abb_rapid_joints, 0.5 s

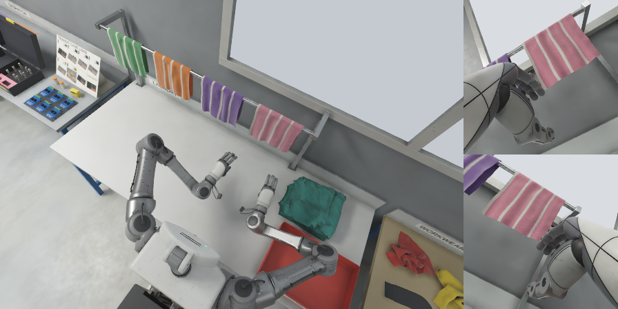R joints 70 55 -101 124 -38 -88 121, 640 -111 282, 88 14 -46, 47 0 88, 62, tips 12 12 134, 25 90 136, 7 89 135, -12 90 132. L joints 81 54 -114 124 -35 -93 131, 640 110 282, 88 -14 -46, -46 0 -89, 61, tips 12 -12 134, 25 -89 136, 6 -90 136, -12 -90 131. Torso joints 730. Base. Camera -21 -130 1461, 51 19 -84, 50 -86 11
T_ROB_R: MoveAbsJ [70.3,55.4,-100.9,123.9,-37.5,-88.1,121.2], vmax, fine, tool0;
T_ROB_R: g_MoveTo 61.6;
T_ROB_R: Set_thumb [12.3,11.9,133.8];
T_ROB_R: Set_index [25.2,90.1,135.6];
T_ROB_R: Set_middle [6.6,89.3,135.3];
T_ROB_R: Set_ring [-11.6,89.9,131.6];
T_ROB_L: MoveAbsJ [81.0,54.1,-114.1,124.1,-34.6,-93.4,130.6], vmax, fine, tool0;
T_ROB_L: g_MoveTo 61.3;
T_ROB_L: Set_thumb [12.3,-12.1,133.8];
T_ROB_L: Set_index [24.5,-89.5,135.6];
T_ROB_L: Set_middle [6.4,-89.8,135.7];
T_ROB_L: Set_ring [-11.6,-90.2,131.0];
Set_torso [730.5];
Set_base [0.0,0.0,0.0];

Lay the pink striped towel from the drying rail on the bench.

T_ROB_R: MoveAbsJ [69.5,50.9,-101.7,110.0,-51.1,-89.9,127.4], vmax, fine, tool0;
T_ROB_R: g_MoveTo 62.0;
T_ROB_R: Set_thumb [12.7,11.7,133.8];
T_ROB_R: Set_index [25.4,90.8,135.6];
T_ROB_R: Set_middle [6.6,89.5,135.4];
T_ROB_R: Set_ring [-11.5,90.1,131.6];
T_ROB_L: MoveAbsJ [79.2,48.0,-115.5,110.3,-45.8,-98.2,134.7], vmax, fine, tool0;
T_ROB_L: Set_thumb [12.4,-11.8,133.8];
T_ROB_L: Set_index [24.5,-88.9,135.6];
T_ROB_L: Set_middle [6.4,-90.0,135.7];
T_ROB_L: Set_ring [-11.7,-89.7,131.4];
Set_base [0.0,-0.1,0.0];
